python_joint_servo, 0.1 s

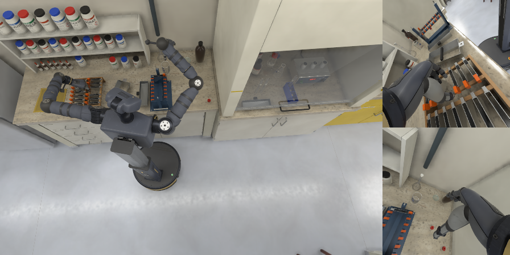R joints 106 28 -69 85 -109 98 -128, 599 -118 479, 0 0 -100, 100 0 0, 96, tips 15 -12 123, 21 106 124, 4 106 125, -13 107 122, -28 104 102. L joints 40 96 -62 79 137 -76 -104, 355 556 150, 0 0 -100, -26 97 0, 27, tips 15 -17 125, 15 -76 125, 7 -43 74, -10 -40 66, -22 -39 59. Torso joints 838. Base. Camera -382 -475 1690, 35 7 -93, 18 -98 -1
right.servo_j([1.858, 0.495, -1.213, 1.486, -1.901, 1.717, -2.231])
right.gripper.move(0.096)
right.move_thumb(0.015, -0.012, 0.123)
right.move_index(0.021, 0.106, 0.124)
right.move_middle(0.004, 0.106, 0.125)
right.move_ring(-0.013, 0.107, 0.122)
right.move_little(-0.028, 0.104, 0.102)
left.servo_j([0.706, 1.671, -1.074, 1.378, 2.396, -1.318, -1.812])
left.gripper.move(0.027)
left.move_thumb(0.015, -0.017, 0.125)
left.move_index(0.015, -0.076, 0.125)
left.move_middle(0.007, -0.043, 0.074)
left.move_ring(-0.010, -0.040, 0.066)
left.move_little(-0.022, -0.039, 0.059)
torso.move(0.838)
base.move(0.000, 0.000, 0.000)

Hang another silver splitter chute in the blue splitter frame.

left.servo_j([0.696, 1.664, -1.089, 1.349, 2.401, -1.319, -1.844])
left.gripper.move(0.028)
left.move_index(0.015, -0.077, 0.125)
left.move_ring(-0.010, -0.040, 0.065)
left.move_little(-0.021, -0.039, 0.059)
